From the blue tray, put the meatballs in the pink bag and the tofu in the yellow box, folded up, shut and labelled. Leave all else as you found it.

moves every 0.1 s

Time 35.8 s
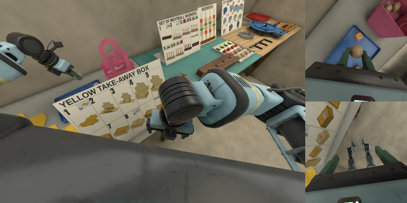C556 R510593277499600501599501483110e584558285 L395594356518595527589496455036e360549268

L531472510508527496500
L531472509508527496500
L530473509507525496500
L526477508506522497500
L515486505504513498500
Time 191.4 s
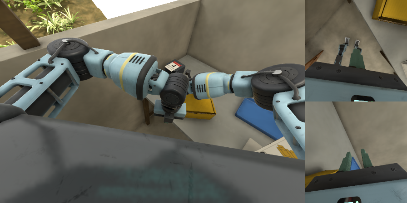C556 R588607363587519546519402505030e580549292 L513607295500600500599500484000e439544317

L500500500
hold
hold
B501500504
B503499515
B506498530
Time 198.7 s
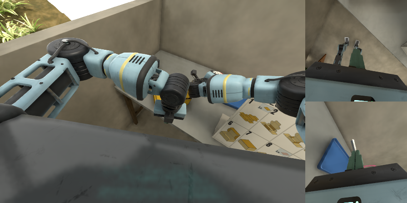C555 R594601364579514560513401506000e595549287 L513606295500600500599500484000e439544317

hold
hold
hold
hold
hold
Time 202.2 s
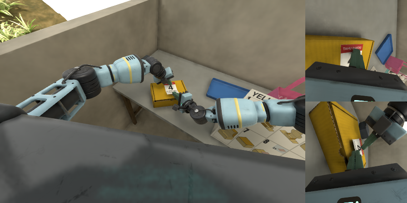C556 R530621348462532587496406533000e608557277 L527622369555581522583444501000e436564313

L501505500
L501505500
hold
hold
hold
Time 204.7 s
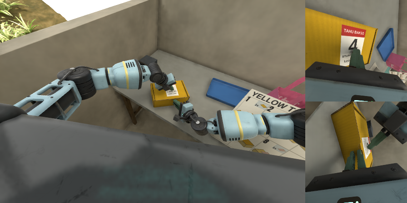C556 R531629338462533587496406534009e612566271 L529623357555580524582443501000e430565313

L504505470498501500500e495502499
L504505472e496503498
L504504475e498503499
L503499484
R500500499 L501492493
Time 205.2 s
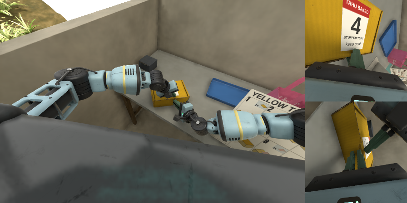C556 R531629338462533586496406534008e612566271 L531623344555581523582443501000e428565313

R501499489 L500482499
R503498480 L500479500
R502499484 L500486500
hold
L500500500
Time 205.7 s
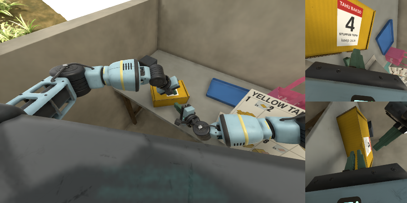C556 R532628332462533586496406534008e614566268 L531616344555581522583444501000e427562314

hold
R500500500
hold
R502494493500500500537e504494499 L494490498500500500540
R505483482e512487493 L483472496500500500540
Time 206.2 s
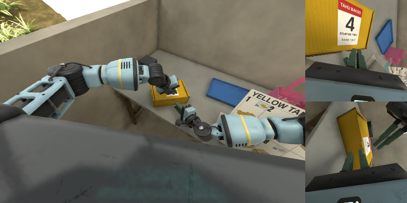C556 R533626329462533586496406534025e615565268 L529612343555581522582443501012e425561313

R508473477e518484487 L470463493500500500540
R511469479e522486480 L458469489
R512471485e522489477 L452477487
R511473490 L454479489
R509478492 L461483490
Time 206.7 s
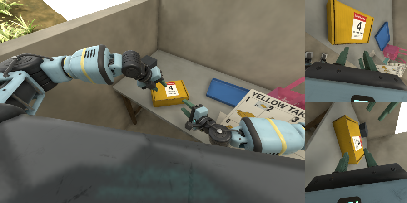C556 R539611321462533586495406534045e625558258 L506597338555580523582443501045e403552310

R507483493 L470488492
R505488496 L481492495e482491493
L492497498e493494497
hold
R500500501
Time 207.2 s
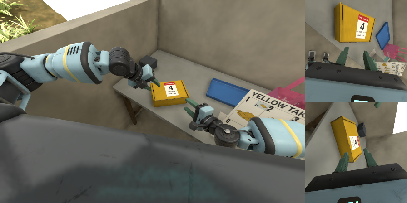C556 R540607319462533586496406534045e628555255 L500594336555580522582443501045e394549307

L500501500
hold
hold
R499499500
hold
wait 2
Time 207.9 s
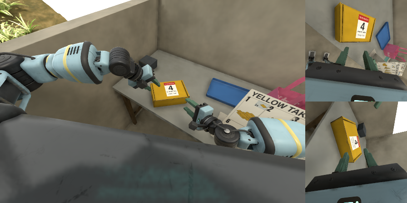C556 R540606319462533586496406534045e628555255 L500594336555581522582443501045e395549307

hold
hold
hold
hold
hold
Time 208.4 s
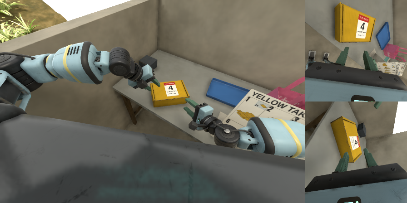C556 R540606319462533586496406534045e628555255 L500594336555581522582443501045e395549307

done
